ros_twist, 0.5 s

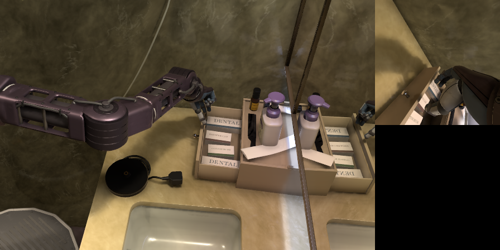R 543 -452 118, 12 -42 -90, 85 52 -12, 48, tips 13 9 105, 20 70 106, 5 69 105, -8 34 55, -18 33 50. Camera -202 -960 964, 56 43 -70, 64 -77 4

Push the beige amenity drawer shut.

twist: {linear: {x: -0.076, y: 0.038, z: -0.087}, angular: {x: -0.60, y: -0.12, z: 0.16}}
gripper: {position: 0.049}
thumb: {thumb_x: 0.000, thumb_y: 0.000, thumb_z: 0.000}
index: {index_x: 0.000, index_y: 0.000, index_z: 0.000}
middle: {middle_x: 0.000, middle_y: 0.000, middle_z: 0.000}
ring: {ring_x: 0.000, ring_y: 0.000, ring_z: 0.000}
little: {little_x: 0.000, little_y: 0.000, little_z: 0.000}
